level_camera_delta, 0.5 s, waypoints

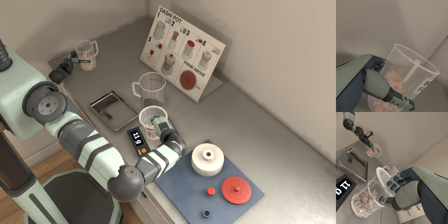R -46 991 709, -19 86 48, -33 -52 79, 26, tips 13 20 105, 18 59 106, 3 59 106, -10 59 102. L -420 1057 1204, 84 19 51, 52 0 -86, 81, tips 13 10 103, 18 -88 104, 3 -86 105, -11 -84 102. Base. Camera 1130, 0 78 62, 100 0 0

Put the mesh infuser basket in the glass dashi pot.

R500507500500500500501t500500500i500500500m500500500r500500500 L500500500500500500500t499510495i499489494m500487495r500485495 B500500500
